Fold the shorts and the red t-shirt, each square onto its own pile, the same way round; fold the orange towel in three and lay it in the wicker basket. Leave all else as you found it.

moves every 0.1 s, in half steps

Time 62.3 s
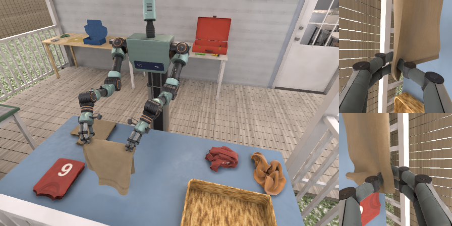C536 R398667414511560421487422439002t500476643i512496645m488495644e403651538 L455670404457559432513579560001t500509644i512493648m488490644e502654519

R499494504498500500500 L503494503
hold
hold
B498496500
B494488500
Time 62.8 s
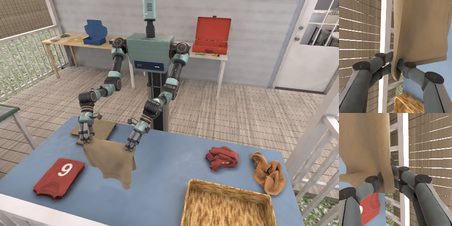C536 R398668414511560420487421439002t500476643i512496645m488495644e403651538 L455670404457559432513579560001t500509644i512493648m488490644e501654519

B489479501
B484470501
B480463501
B476456501
B473450501
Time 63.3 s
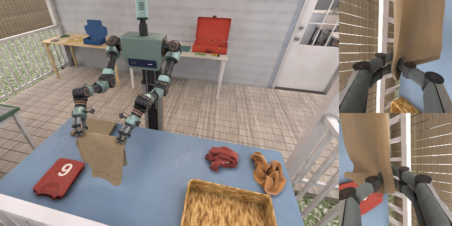C536 R382667428511559420487421440002t500476643i512496645m488495644e389652550 L440670418457559432513579560001t500509644i512493648m488490644e488655531

B471446501
B469442501
B467440502
B467438502
B467438501
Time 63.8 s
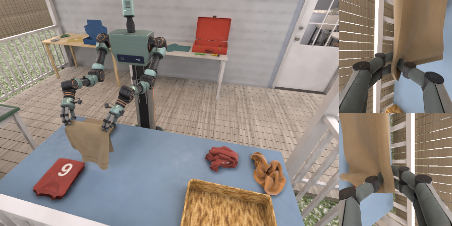C536 R356667451512559420487421440002t500476643i512496645m488495644e363652572 L413669441458559431513579560001t500509644i512493648m488490644e462655554

B467439501
B467440501
B470444502
B473449501
B475454501
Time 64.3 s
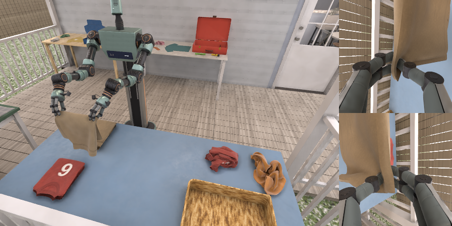C536 R330667472512559420487421440002t500476643i512496645m488495644e336651594 L388669463458559431513579560001t500509644i512493648m488490644e435654576

B479461501
B483468501
B488476501
B492485500
hold
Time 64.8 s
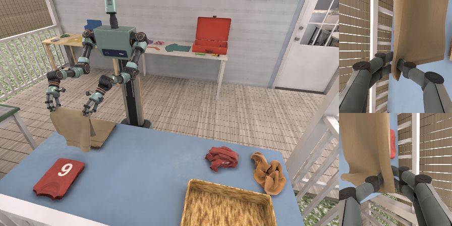C536 R319667482512559420487421440002t500476643i512496645m488495644e323651605 L377669472458559431512579560001t500509644i512493648m488490644e422654587

hold
hold
hold
hold
hold
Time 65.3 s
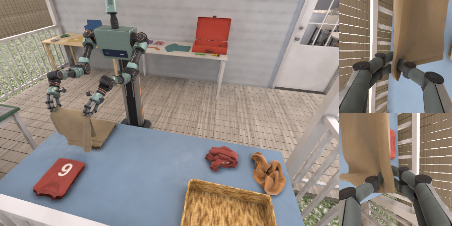C536 R320667481512559420488421439002t500476643i512496645m488495644e323651605 L378670472458559431512579560001t500509644i512493648m488490644e422654587

hold
hold
hold
hold
hold
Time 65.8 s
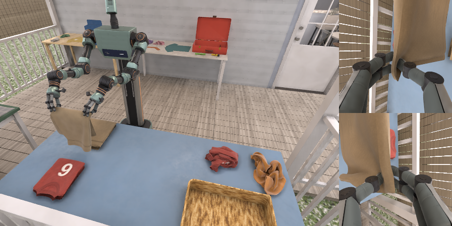C536 R320667481512559420488421439002t500476643i512496645m488495644e323651605 L378670472458559431512579560001t500509644i512493648m488490644e422654587

R501496504 L501496504
hold
Rt500526489
hold
R499496504
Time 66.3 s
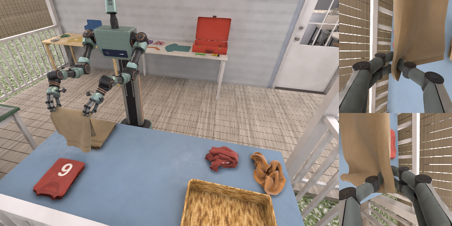C536 R320667481512559420488421439002t500476643i512496645m488495644e323651605 L377670472458559431512579560001t500509644i512493648m488490644e422654587

R499496504
L501496504
hold
hold
hold
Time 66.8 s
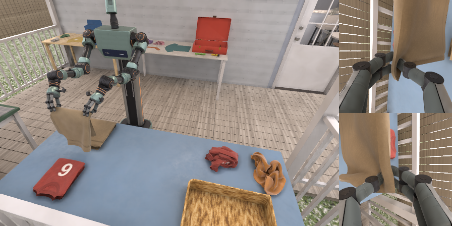C536 R320667481512559420488421440002t500476643i512496645m488495644e323651605 L377670472458559431512579560001t500509644i512493648m488490644e422654587

hold
hold
hold
hold
hold
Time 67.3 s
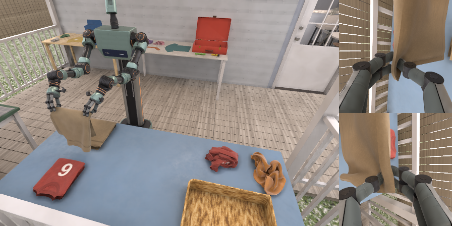C536 R320667481512559420488421440002t500476643i512496645m488495644e323651605 L377670472458559431512579560001t500509644i512493648m488490644e422654587

hold
hold
hold
R498512517 L501514514
R497530530 L500530527500502502500
R496540536 L500540533500504502500
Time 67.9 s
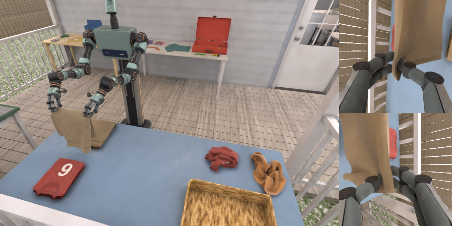C536 R320671484512559420488421439002t500476643i512496645m488495644e323655608 L377673474458559432512578561001t500509644i512493648m488490644e422657590

R498536535498500499500 L500536533
R500536535500498498500 L504536534498502500500
R502536536 L506534534499502502500
R505534538500498498500 L509536537
R507534539 L509534537500502502500
